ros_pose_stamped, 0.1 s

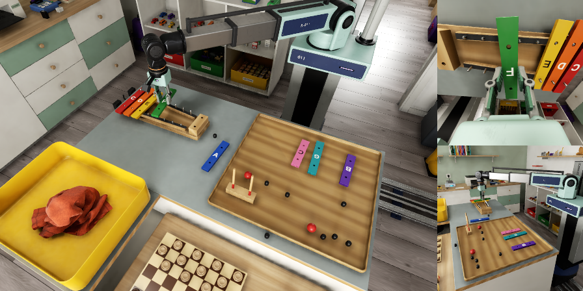R 665 -487 102, 0 0 -100, 14 -99 0, 29. Camera 1326 92 812, -58 -29 -76, -45 89 0
pose: {position: {x: 0.6647, y: -0.4873, z: 0.1020}, orientation: {x: -0.998, y: -0.070, z: 0.000, w: 0.002}}
gripper: {position: 0.0288}

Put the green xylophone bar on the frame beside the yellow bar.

pose: {position: {x: 0.6678, y: -0.5306, z: 0.0950}, orientation: {x: -1.000, y: 0.009, z: 0.002, w: -0.001}}
gripper: {position: 0.0000}
